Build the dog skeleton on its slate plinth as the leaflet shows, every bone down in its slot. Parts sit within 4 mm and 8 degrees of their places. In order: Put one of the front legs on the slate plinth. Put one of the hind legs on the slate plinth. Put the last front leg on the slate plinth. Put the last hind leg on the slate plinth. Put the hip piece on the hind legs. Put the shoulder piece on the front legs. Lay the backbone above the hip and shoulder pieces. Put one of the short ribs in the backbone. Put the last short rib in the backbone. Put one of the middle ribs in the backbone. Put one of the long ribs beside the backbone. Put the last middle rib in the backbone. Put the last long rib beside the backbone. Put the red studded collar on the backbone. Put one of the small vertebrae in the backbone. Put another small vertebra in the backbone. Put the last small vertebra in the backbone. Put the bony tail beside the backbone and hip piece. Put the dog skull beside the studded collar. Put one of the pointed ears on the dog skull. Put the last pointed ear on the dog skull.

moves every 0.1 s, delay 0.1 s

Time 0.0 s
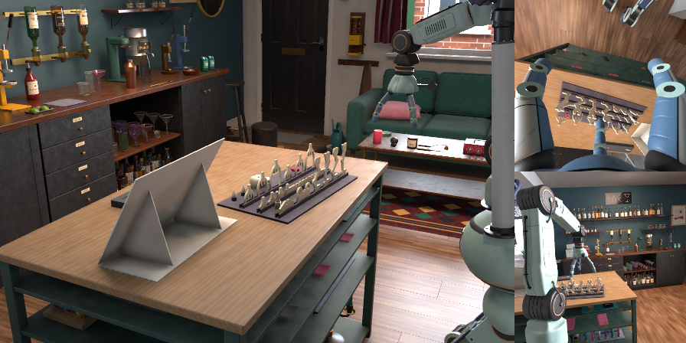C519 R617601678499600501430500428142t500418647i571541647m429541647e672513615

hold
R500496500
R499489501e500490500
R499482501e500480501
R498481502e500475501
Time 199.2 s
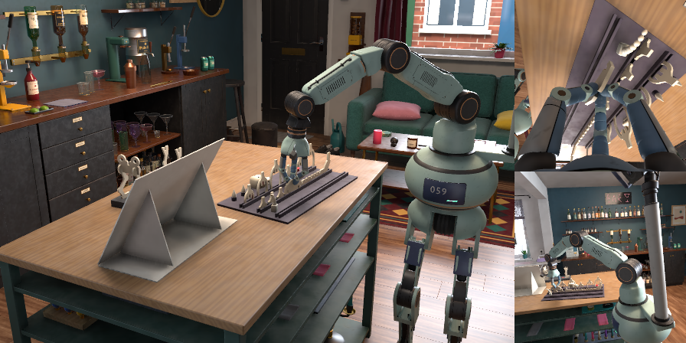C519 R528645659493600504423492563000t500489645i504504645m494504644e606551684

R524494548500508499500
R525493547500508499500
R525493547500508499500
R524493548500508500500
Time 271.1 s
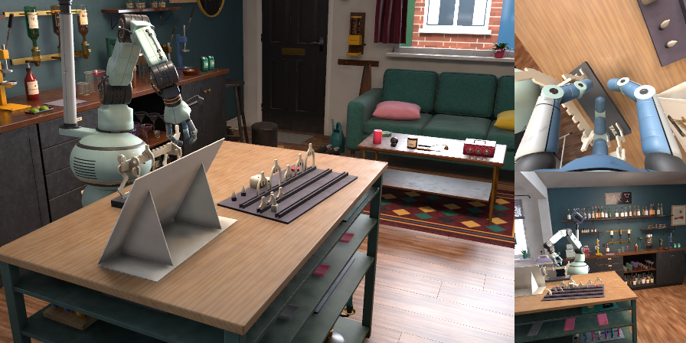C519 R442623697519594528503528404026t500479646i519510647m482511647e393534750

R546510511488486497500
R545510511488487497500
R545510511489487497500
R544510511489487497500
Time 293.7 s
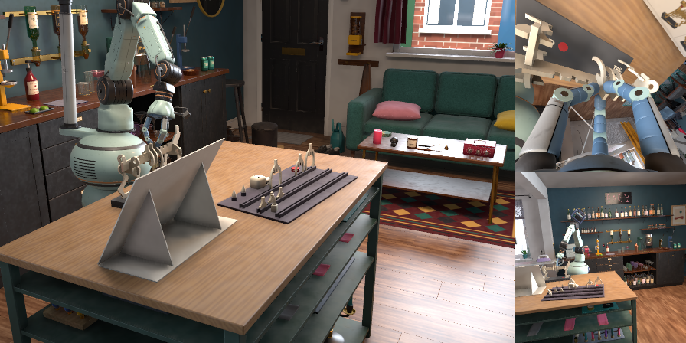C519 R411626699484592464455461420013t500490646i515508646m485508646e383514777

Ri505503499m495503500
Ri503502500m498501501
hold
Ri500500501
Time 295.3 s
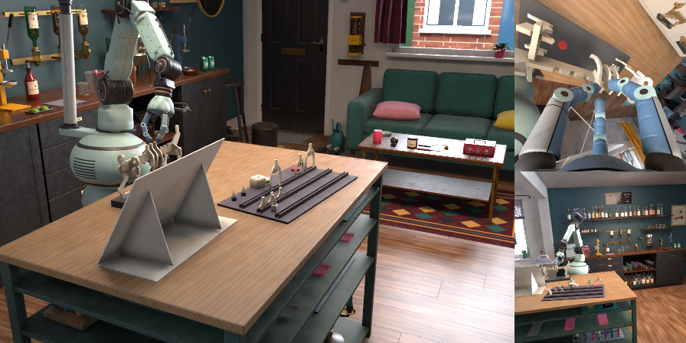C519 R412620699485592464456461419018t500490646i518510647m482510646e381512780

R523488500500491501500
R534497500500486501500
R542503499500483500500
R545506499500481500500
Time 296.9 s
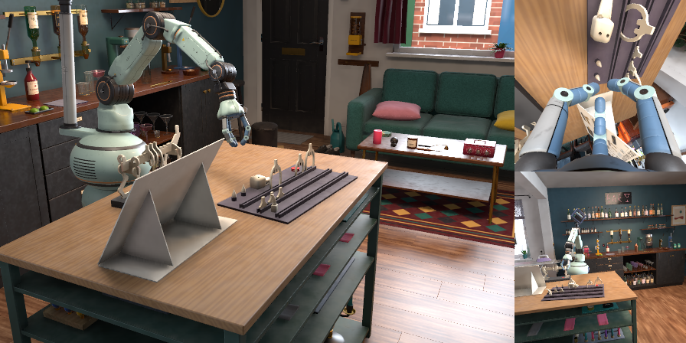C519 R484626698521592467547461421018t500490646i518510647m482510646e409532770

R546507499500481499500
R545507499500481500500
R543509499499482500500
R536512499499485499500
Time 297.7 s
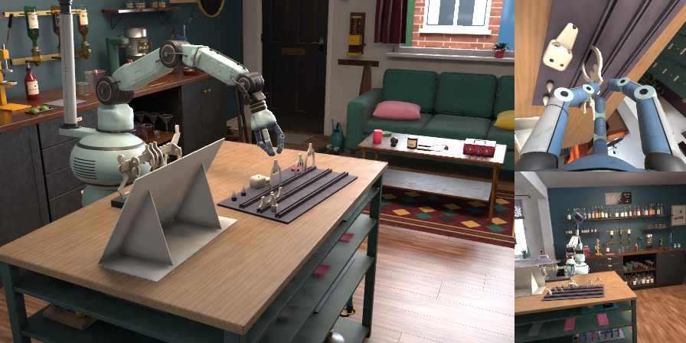C519 R514635698533592477575460448018t500490646i518510647m482510646e425558760

hold
hold
hold
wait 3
R500504499
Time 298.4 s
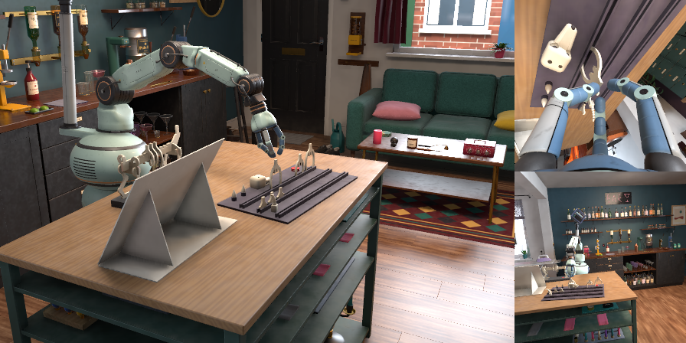C519 R514635698533592477575460447018t500490646i518510647m482510646e425558761

R500508498501500500500
R500513498
R500516499
R500513500
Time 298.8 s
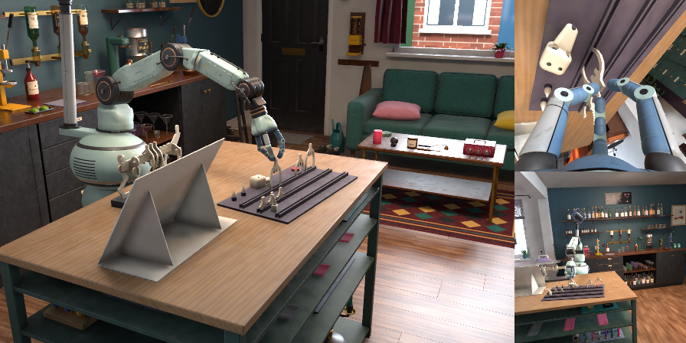C519 R514640697533592478575461447018t500490646i518510647m482510646e425561759

R501507500
R500503500
R500501500
hold
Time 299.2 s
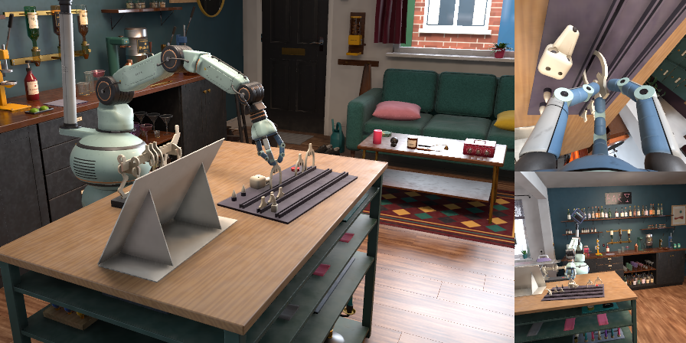C519 R514642697533592478575460447018t500490646i518510647m482510646e426562759

hold
Ri495497500m505498501
hold
Ri494497500m505498501
Rm504498499
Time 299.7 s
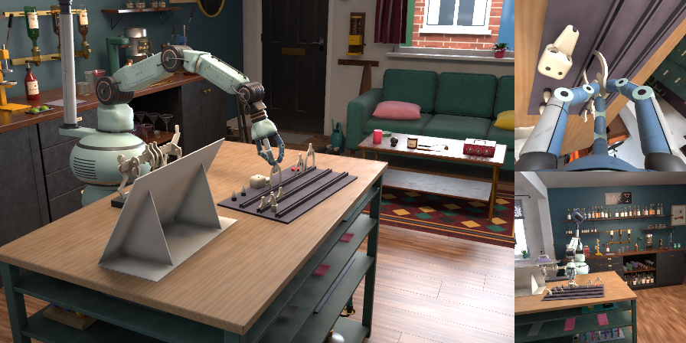C519 R514642697533592478575460447014t500490646i515509647m484509647e426562759

Rm503498499
Ri497498499m504497499
Ri496498498m506497498
Ri495498498m507496498
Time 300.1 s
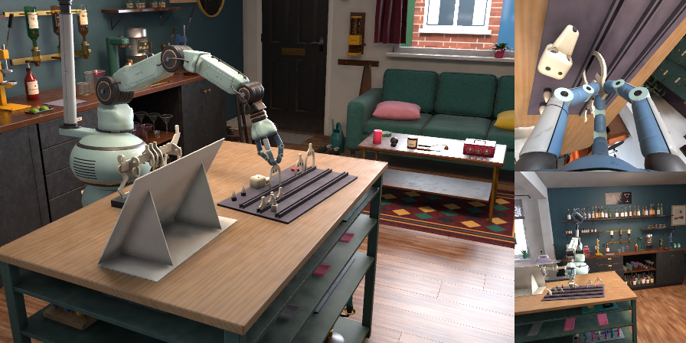C519 R514642697533592478575460447010t500490646i513506647m487507647e426561759

Ri494499497m508497497
Ri493499497m509498497
Ri492500496m509499496
hold
R500500500
R500496500
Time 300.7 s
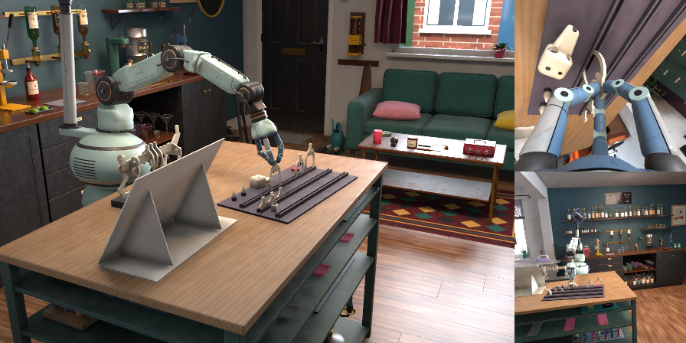C519 R514642697533592478575460447009t500490646i513506646m488506647e426561759

R500491500
R500483500
R498476500
R492475501500497500500
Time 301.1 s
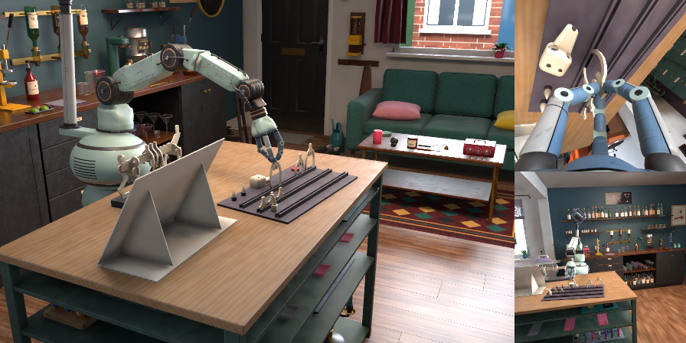C519 R514638697533592478575460447009t500490646i513506646m489506647e425560760

R486476501500493500500
R476480502500488500500
R468484504500484500500
R464486505501482500500
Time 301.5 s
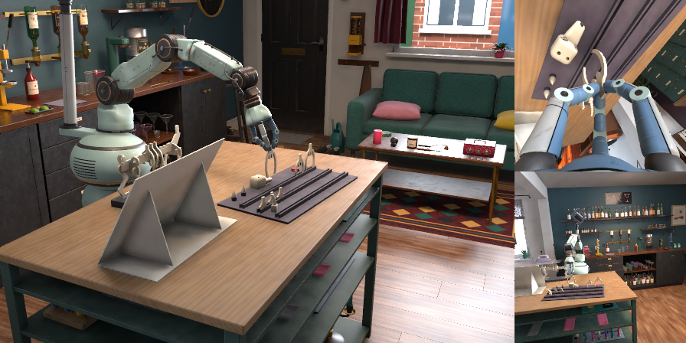C519 R507627698536592482581460458009t500490646i513506646m489506647e417546761

R463487504501482501500
R463488504500481501500
R463488504500481500500
R462487504501481500500
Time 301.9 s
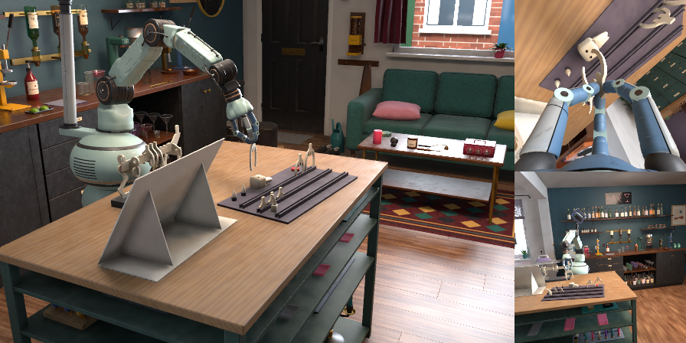C519 R493623700539592491589460478009t500490646i513506646m489506647e409537762

R462487504501481501500
R463488504500481501500
R463488504500480500500
R462487504501480500500
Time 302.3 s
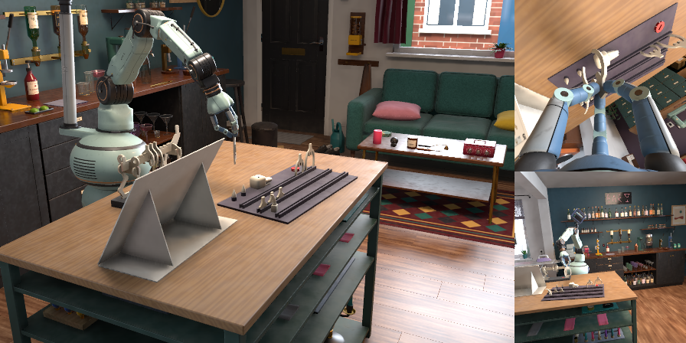C519 R476617702540592502592460504009t500490646i513506646m489506647e399529762

R462487504501481501500
R463488504500481501500
R464488504500481500500
R463488505500481500500
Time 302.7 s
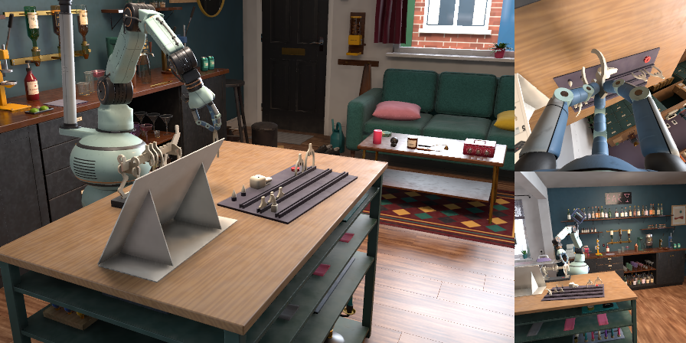C519 R458611705537592515585460533009t500490646i513506646m489506647e389523763

R462487504500481500500
R463488504501481501500
R463488504501481501500
R464488504500481501500
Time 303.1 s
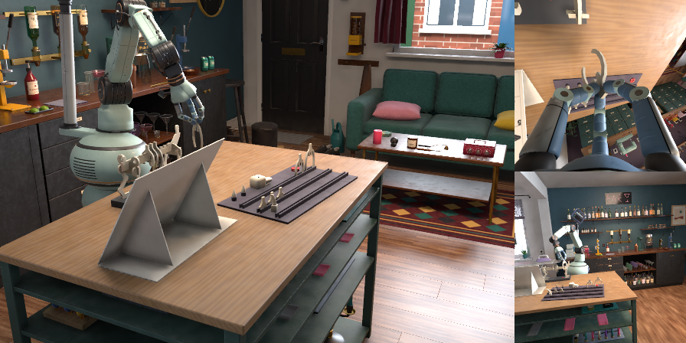C519 R443607707533592523575460553009t500490646i513506646m489506647e383520764

R463487504500481500500
R463487504500481500500
R465490504500482501500
R470495504500484501500
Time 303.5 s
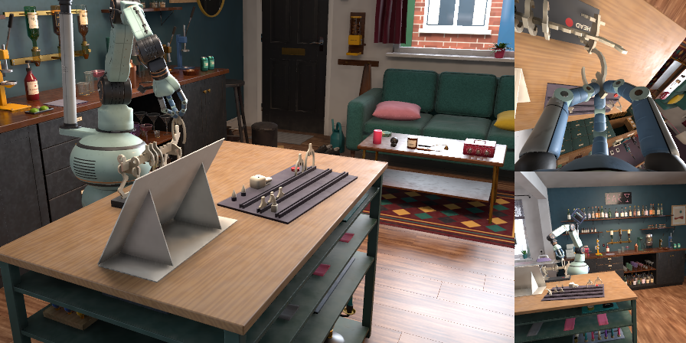C519 R425601709524592532554460574009t500490646i513506646m489506647e377517765

R478500503501488500500
R487504502501493500500
R494506500500497501500
R498505500
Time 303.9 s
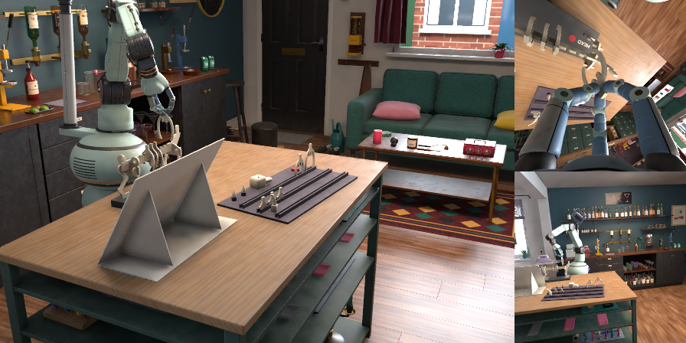C519 R417601711519592535543460581009t500490646i513506646m489506647e375516765

hold
R500500500
hold
hold
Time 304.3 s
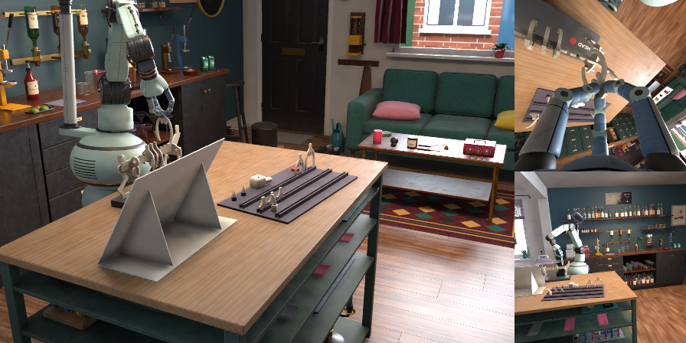C519 R416602711518592535543460581009t500490646i513506646m489506647e375516765

hold
hold
R501504501498498499500
R502509503496496498500
R502519503
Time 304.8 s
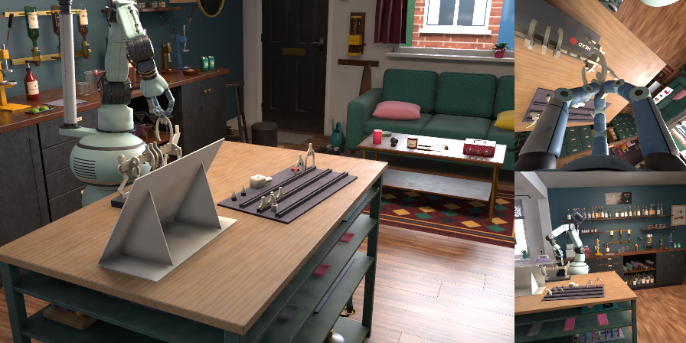C519 R417603711518592534541462583009t500490646i513506646m489506647e375516766

R501529501
R501534499
R500532499
R500524501
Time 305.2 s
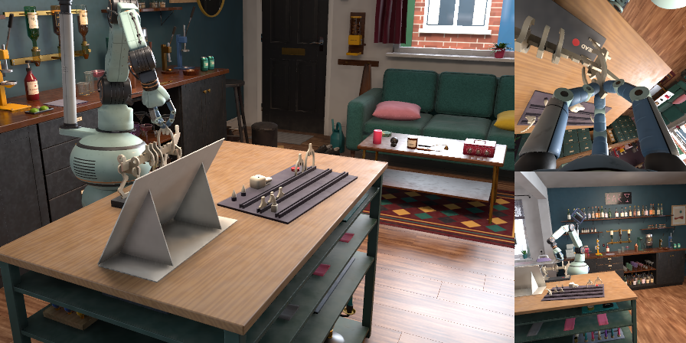C519 R417615711518593533539462584009t500490646i513506646m489506647e377519762

R500515501
R500510500
R500509500
R500510500
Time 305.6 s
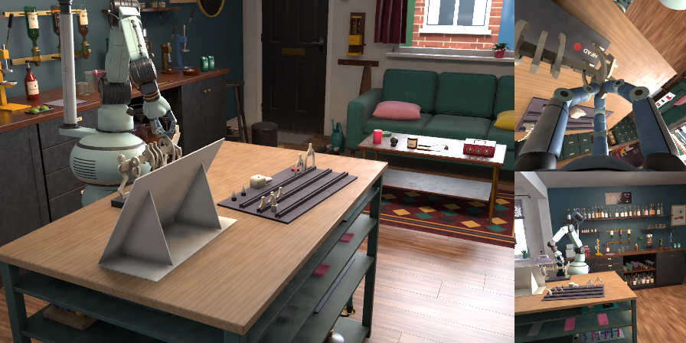C519 R417622711518593533539462584009t500490646i513506646m489506647e378520760

R500511500
R500509500
R500506500
R500503500
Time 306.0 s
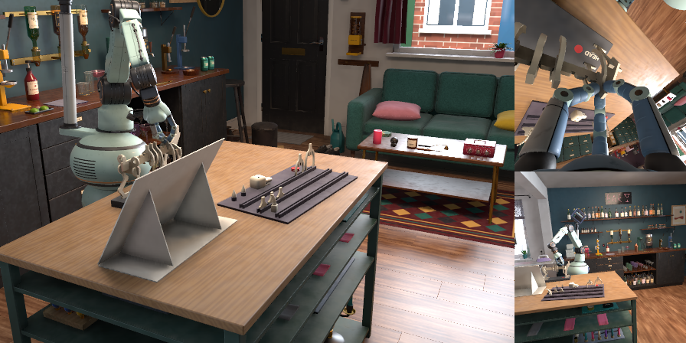C519 R417626711519593533539463584009t500490646i513506646m489506647e379521758

hold
hold
Ri505503499m495503499
hold
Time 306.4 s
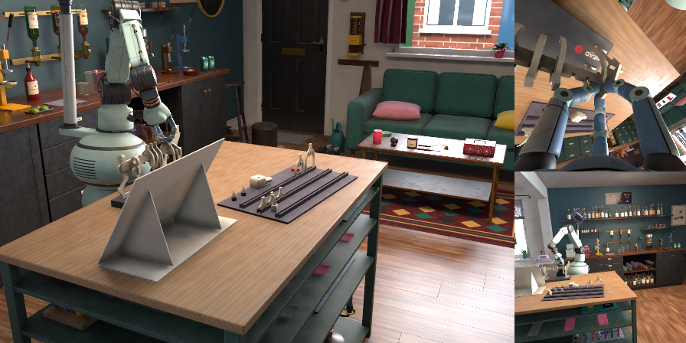C519 R417626711519593533539463584009t500490646i513506646m488506647e379521758

hold
Ri505503500m494504500
Ri502502501m497502501
Ri500501501
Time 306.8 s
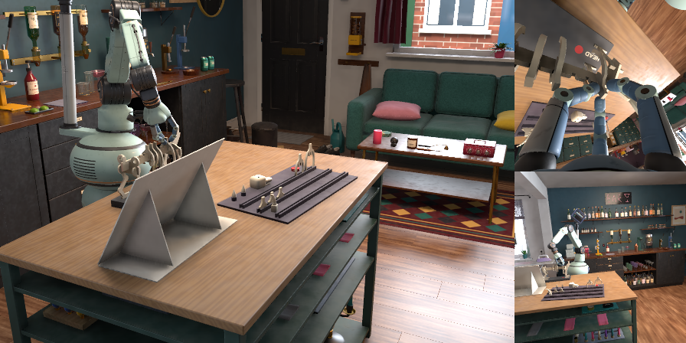C519 R417626711519593533539463584019t500490646i519510645m482510646e379521758

hold
hold
hold
hold
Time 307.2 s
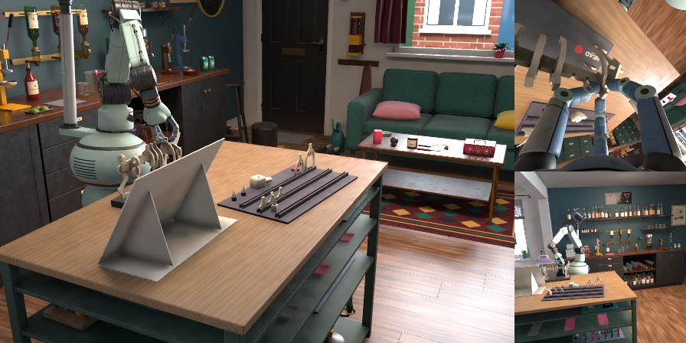C519 R417626711519593533539463584018t500490646i518510646m481510647e379521758

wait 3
R500496500
R500491500
R501484500499499499500
R504480501
